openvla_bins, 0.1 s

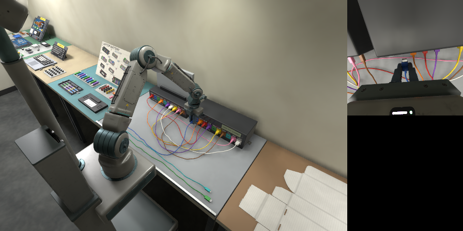R 119 35 1209, 0 76 65, 72 44 -53, 16. Base. Camera 890, -1 -75 -66

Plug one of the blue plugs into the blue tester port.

129 129 133 129 126 127 0 128 128 128
